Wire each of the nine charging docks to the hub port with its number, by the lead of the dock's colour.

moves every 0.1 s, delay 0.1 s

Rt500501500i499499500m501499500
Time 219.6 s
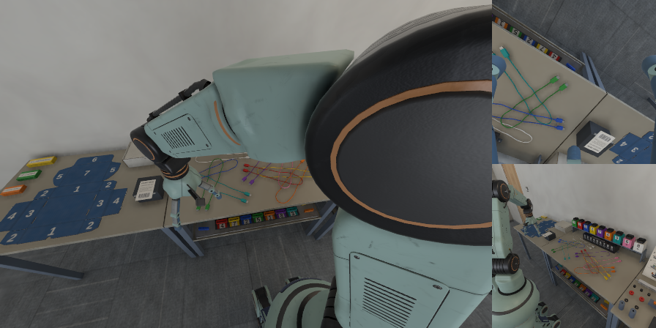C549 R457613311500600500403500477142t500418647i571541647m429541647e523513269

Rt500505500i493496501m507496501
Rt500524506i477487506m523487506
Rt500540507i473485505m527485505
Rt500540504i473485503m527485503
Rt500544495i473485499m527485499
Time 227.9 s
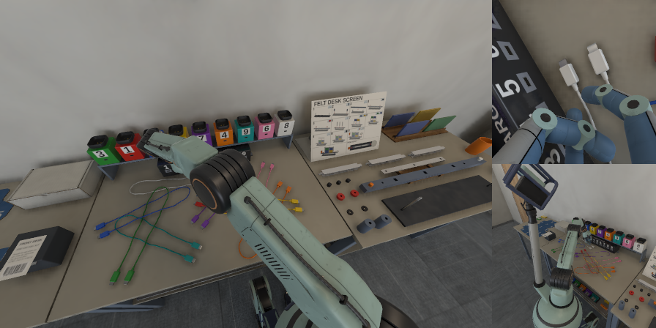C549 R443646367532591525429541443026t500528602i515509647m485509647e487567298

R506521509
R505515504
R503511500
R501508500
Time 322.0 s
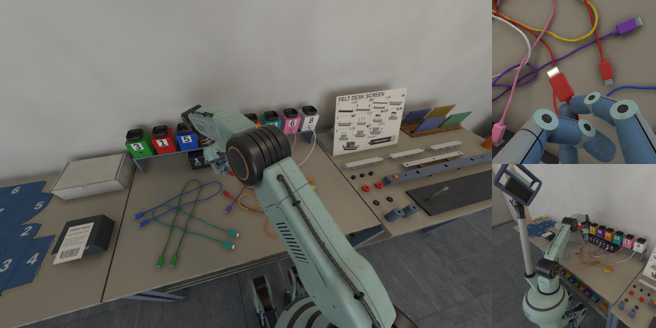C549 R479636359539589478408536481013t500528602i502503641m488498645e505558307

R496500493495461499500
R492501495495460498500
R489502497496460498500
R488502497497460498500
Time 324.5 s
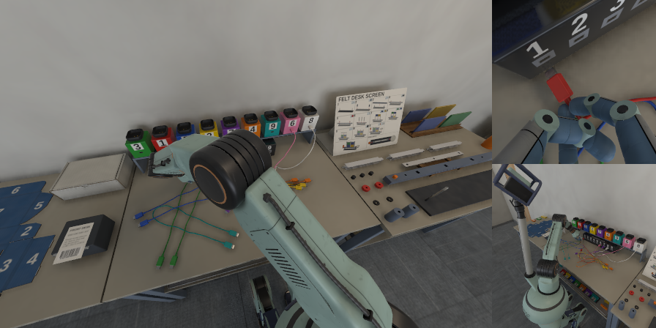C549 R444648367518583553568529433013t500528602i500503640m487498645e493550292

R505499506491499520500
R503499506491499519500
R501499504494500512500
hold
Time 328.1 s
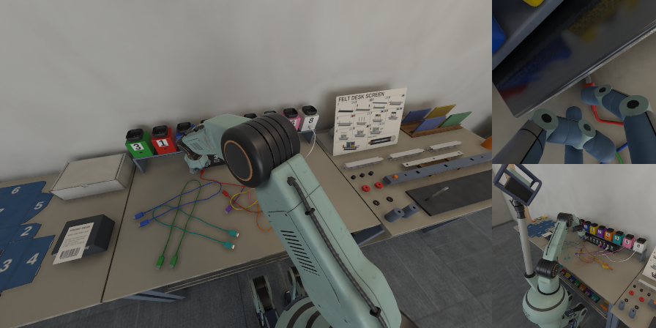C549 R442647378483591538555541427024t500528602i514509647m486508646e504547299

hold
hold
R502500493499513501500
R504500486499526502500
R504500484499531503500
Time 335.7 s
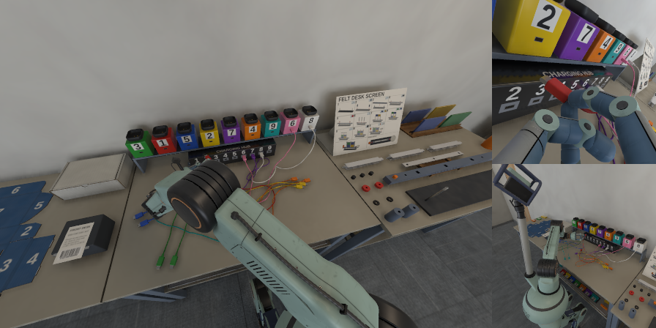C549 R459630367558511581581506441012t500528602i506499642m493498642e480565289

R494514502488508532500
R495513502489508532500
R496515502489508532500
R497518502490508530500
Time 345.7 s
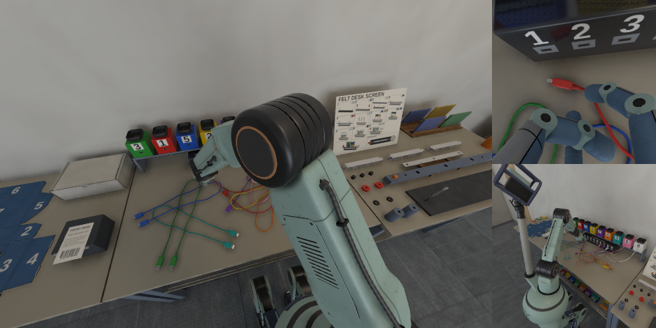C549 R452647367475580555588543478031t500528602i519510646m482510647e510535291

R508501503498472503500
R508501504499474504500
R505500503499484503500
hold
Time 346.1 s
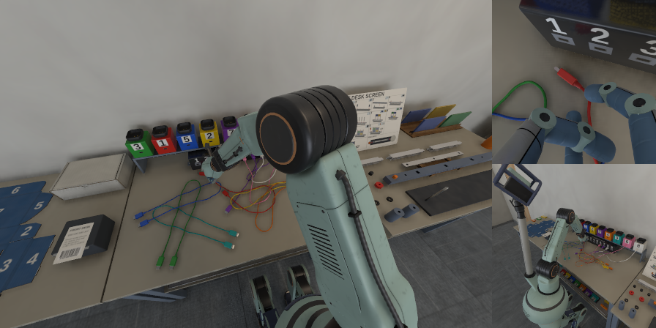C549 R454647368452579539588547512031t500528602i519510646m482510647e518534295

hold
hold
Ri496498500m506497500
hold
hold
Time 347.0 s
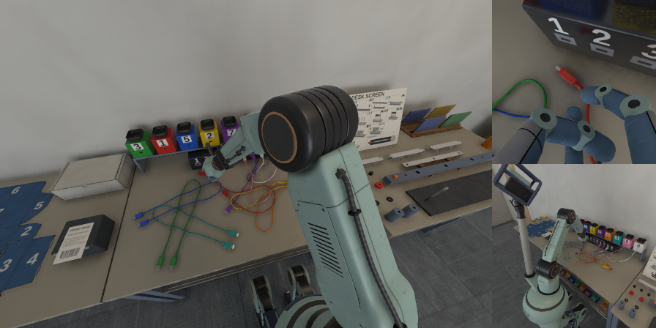C549 R454647368452579537587547513024t500528602i515508646m488507646e519534296

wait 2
R494507503
R488514506500500501500
R488515507
R492511506
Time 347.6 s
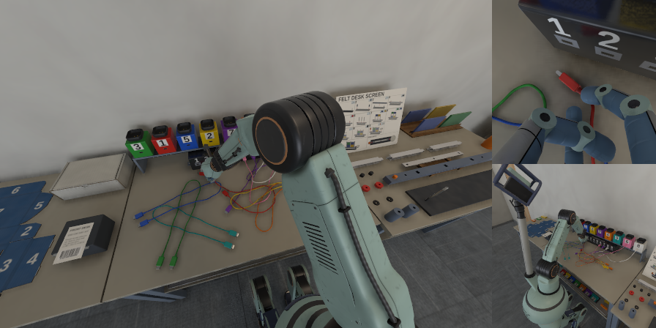C549 R451651370451579537587548513024t500528602i515508646m488507646e517537298

R496508505
R498507503
R499503502
R500501501
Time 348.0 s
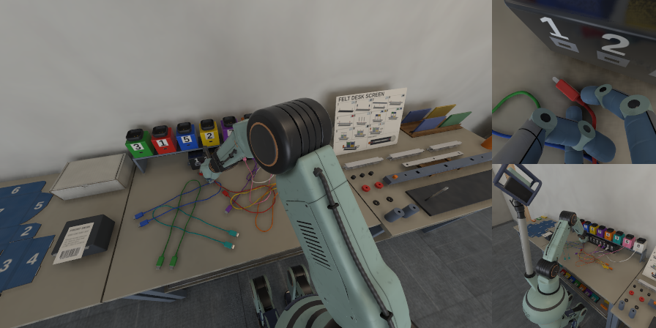C549 R450654372451579537587548513023t500528602i515508646m488507646e515541301

Rm500500501
hold
Rm500501502
R500502501m499502501
R501503501m498503501
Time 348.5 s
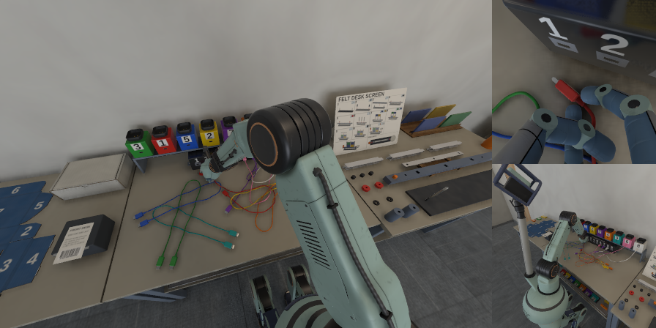C549 R450654372451579537587548513022t500528602i515508646m489506647e515541301

Rm497504501
Rm495506502
Rm494509502
Rm492511503
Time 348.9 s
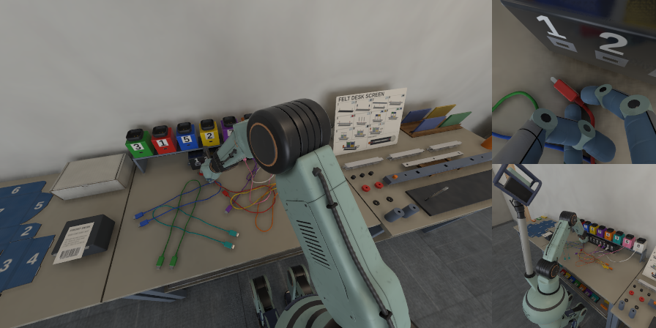C549 R450655372451579537587548513022t500528602i515508646m490505646e515542301

Ri490495499m496506503
Ri483490492m510495495
Rm517491490
Ri486492490m516492491
Ri480492485
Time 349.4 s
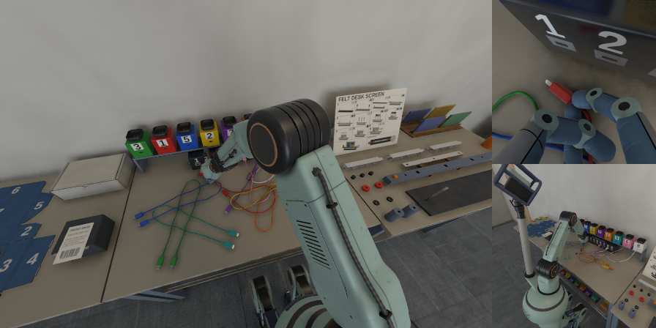C549 R450655372451579537587548513014t500528602i507501644m492503644e515542301

Ri478495484m513497493
Ri480497486
Rm514499493
hold
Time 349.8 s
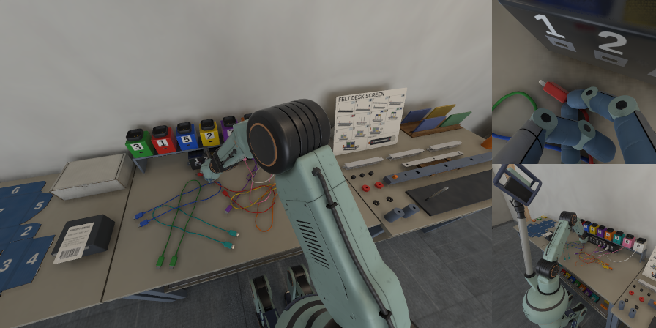C549 R450655372451579537587548513012t500528602i506497642m492499643e515542301

Ri481498487
hold
hold
hold
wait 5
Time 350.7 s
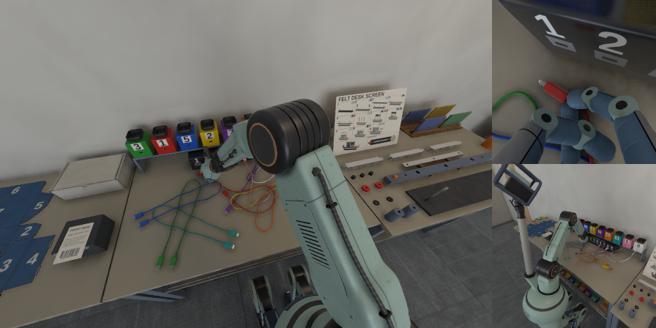C549 R450655372451579537587548513012t500528602i506498642m492499643e515542301

hold
hold
hold
hold
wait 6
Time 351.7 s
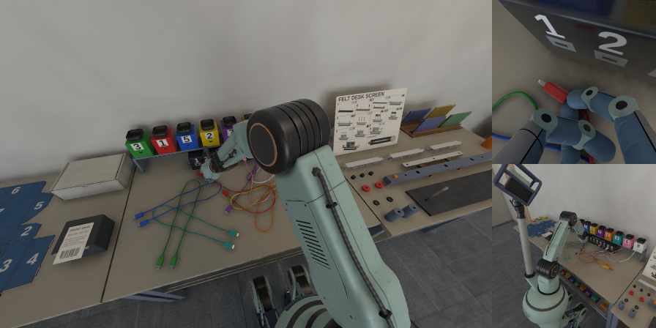C549 R450655372451579537587548513012t500528602i506498642m492499643e515542301

hold
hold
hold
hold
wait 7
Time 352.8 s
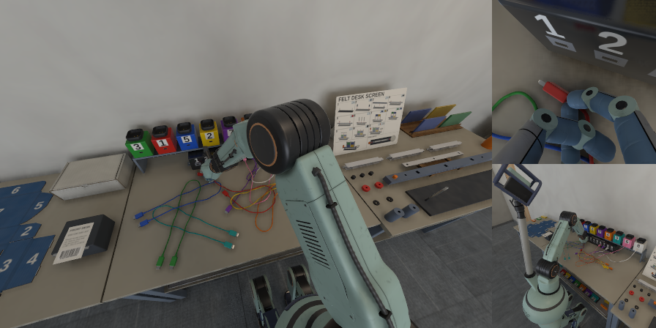C549 R450655372451579537587548513012t500528602i506498642m492499643e515542301

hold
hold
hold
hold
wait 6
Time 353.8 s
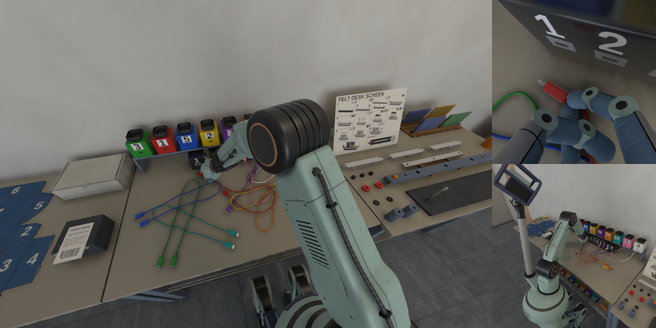C549 R450655372451579537587548513012t500528602i506498642m492499643e515542301

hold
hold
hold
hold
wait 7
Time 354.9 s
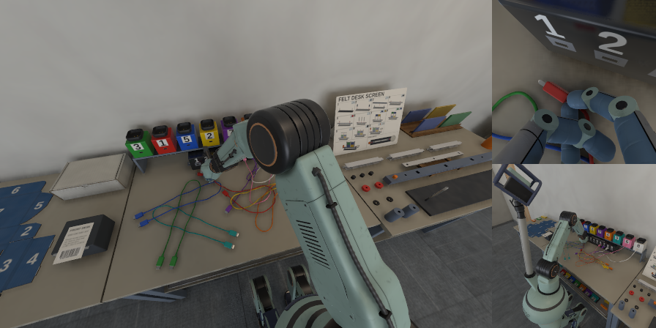C549 R450655372451579537587548513012t500528602i506498642m492499643e515542301

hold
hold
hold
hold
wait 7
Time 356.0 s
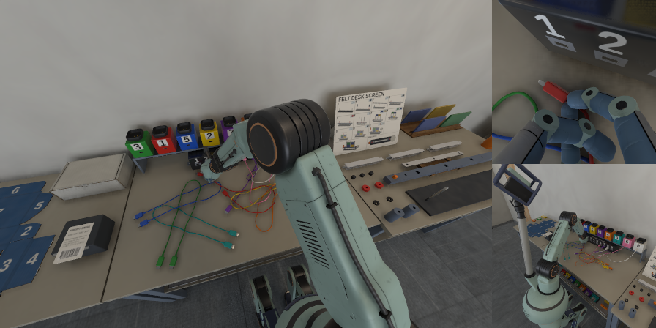C549 R450655372451579537587548513012t500528602i506498642m492499643e515542301

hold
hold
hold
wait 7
R494493497501499501500
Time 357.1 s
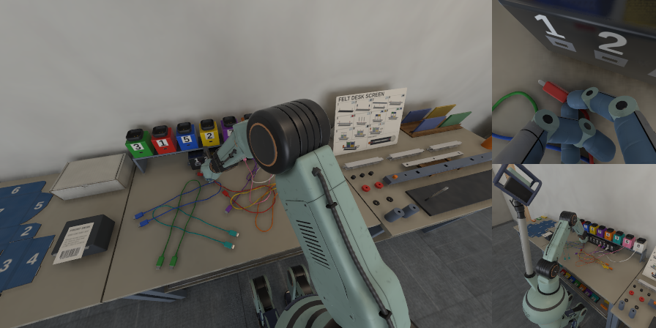C549 R450655372451579537587548513012t500528602i506498642m492499643e515542301

R488487495
R487488494499500501500
R488493495498501501500
R489496496497502501500
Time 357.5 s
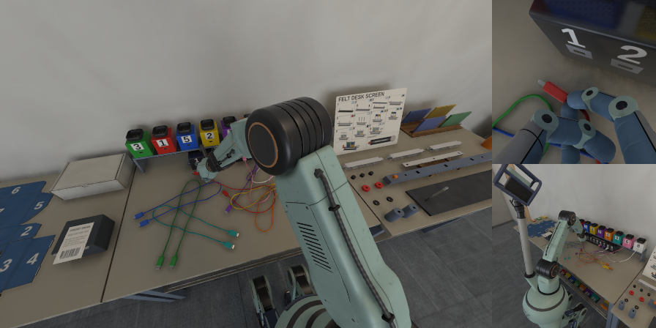C549 R446651370450578537586549514012t500528602i506498642m492499643e514540299

R489498497497502501500
R490498497497503501500
R491498497498503501500
R491498496498503500500
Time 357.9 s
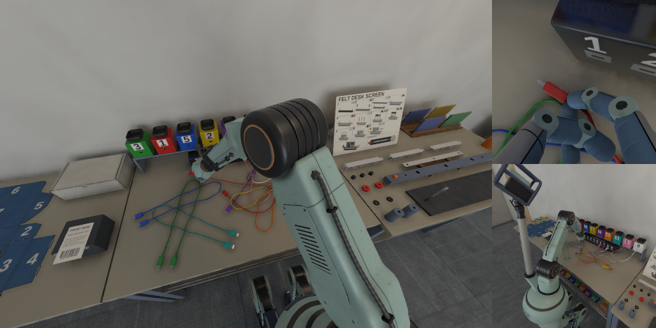C549 R441650369450579536586551509012t500528602i506498642m492499643e512540298

R490499496498503500500
R490498496498503500500
R490498496498503501500
R488498496498502501500
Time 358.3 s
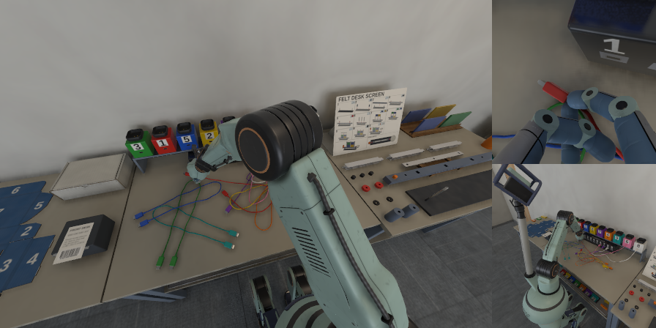C549 R437649367451580535586551504012t500528602i506498642m492499643e510541297

R488498495498502500500
R492499497
hold
R499500500500500501500
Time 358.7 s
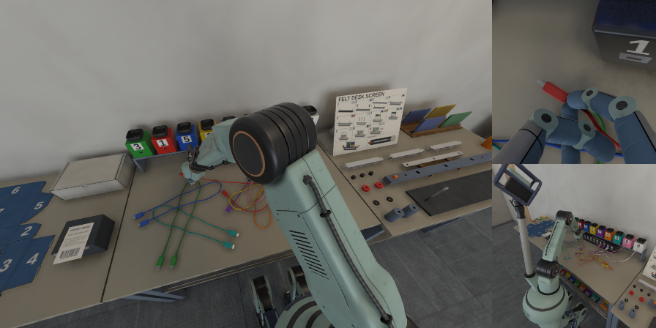C549 R433649365452580535586552500012t500528602i506498642m492499643e508541297

hold
hold
hold
hold
hold
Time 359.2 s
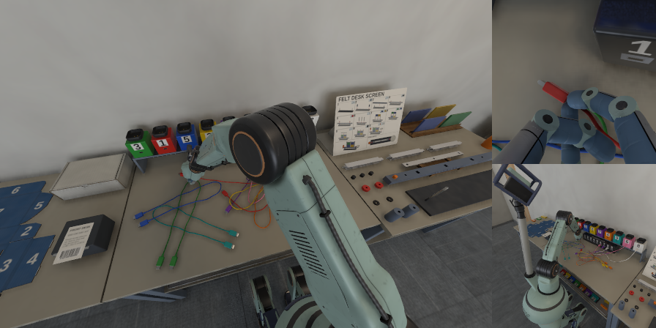C549 R433649365451580535585552500012t500528602i506498642m492499643e508541297

hold
hold
hold
hold
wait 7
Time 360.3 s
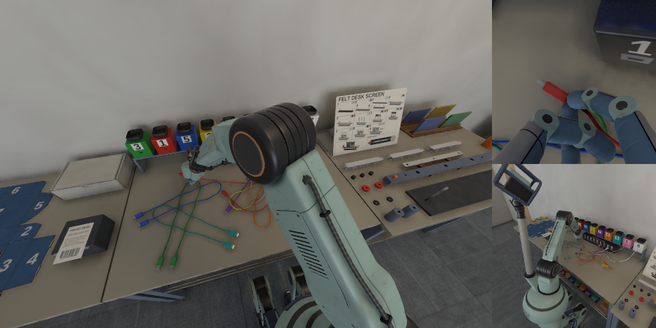C549 R433649365451580535585552500012t500528602i506498642m492499643e508541297

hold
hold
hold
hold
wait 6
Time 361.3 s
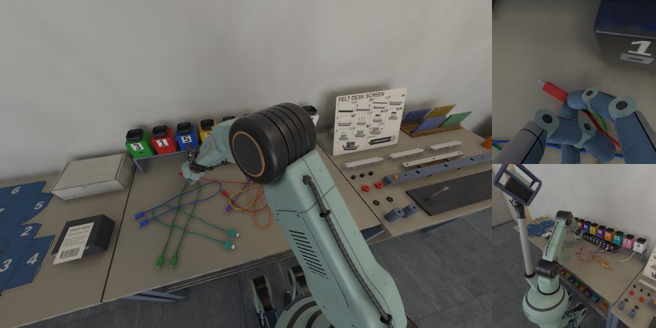C549 R433649365451580535585552500012t500528602i505498642m492499643e508541297

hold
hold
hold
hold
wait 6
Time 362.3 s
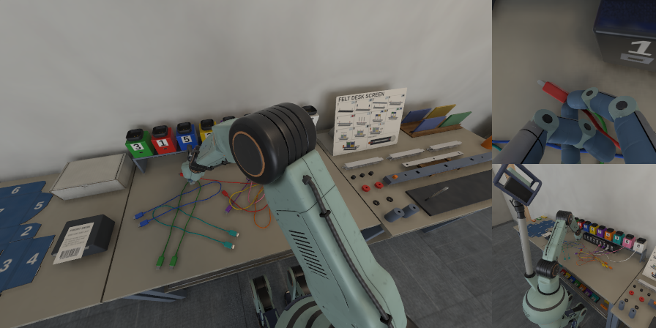C549 R433649365451580535585552500012t500528602i505498642m492499643e508541297

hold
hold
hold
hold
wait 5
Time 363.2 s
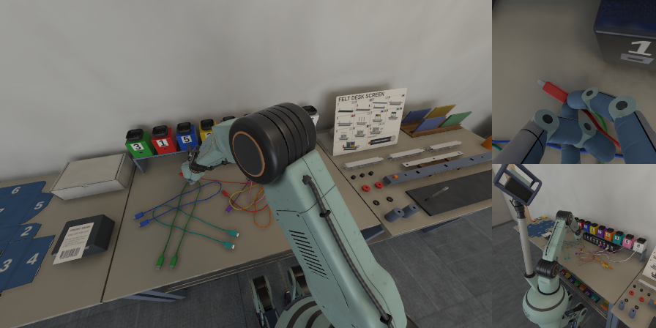C549 R433649365451580535585552500012t500528602i505498642m492499643e508541297

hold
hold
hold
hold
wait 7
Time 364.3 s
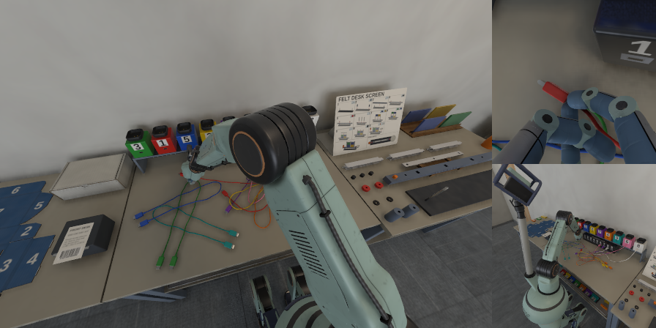C549 R433649365451580535585552500012t500528602i505498642m492499643e508541297

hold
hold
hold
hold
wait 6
